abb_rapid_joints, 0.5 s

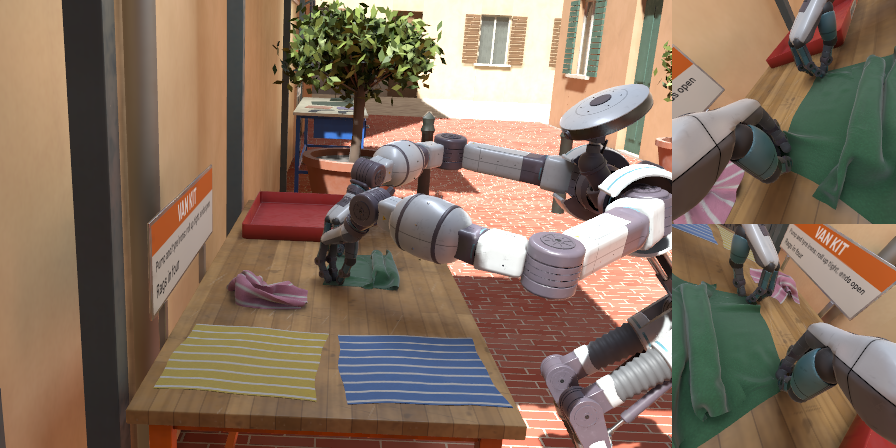R joints 133 35 -98 89 -94 48 -165, 877 -27 869, 3 2 -100, 73 68 4, 0, tips 21 55 150, 30 66 153, 6 65 151. L joints 118 50 -76 87 89 -58 -9, 881 217 869, 3 -2 -100, -71 70 -4, 7, tips 22 -47 151, 30 -74 154, 6 -74 154. Torso joints 271. Base. Camera 881 1901 1459, 0 -97 -26, -100 -2 4
T_ROB_R: MoveAbsJ [132.5,35.2,-97.7,89.3,-94.4,47.6,-165.3], vmax, fine, tool0;
T_ROB_R: g_MoveTo 0.0;
T_ROB_R: Set_thumb [21.2,55.3,150.1];
T_ROB_R: Set_index [30.5,66.4,153.3];
T_ROB_R: Set_middle [5.9,64.9,151.3];
T_ROB_L: MoveAbsJ [117.8,49.5,-75.9,87.5,89.2,-58.4,-8.8], vmax, fine, tool0;
T_ROB_L: g_MoveTo 6.6;
T_ROB_L: Set_thumb [22.0,-47.0,151.3];
T_ROB_L: Set_index [29.7,-73.7,154.1];
T_ROB_L: Set_middle [5.9,-74.3,154.0];
Set_torso [270.6];
Set_base [0.0,0.0,0.0];

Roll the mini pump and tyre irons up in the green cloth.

T_ROB_R: MoveAbsJ [132.7,35.2,-97.7,89.5,-94.4,48.0,-165.2], vmax, fine, tool0;
T_ROB_R: Set_thumb [24.1,73.2,143.2];
T_ROB_R: Set_index [29.4,52.7,148.0];
T_ROB_R: Set_middle [5.9,61.9,150.3];
T_ROB_L: MoveAbsJ [118.2,49.5,-75.6,87.5,89.3,-59.2,-8.7], vmax, fine, tool0;
T_ROB_L: g_MoveTo 11.3;
T_ROB_L: Set_thumb [21.9,-42.5,152.5];
T_ROB_L: Set_index [29.7,-73.6,153.6];
T_ROB_L: Set_middle [5.9,-73.9,154.3];
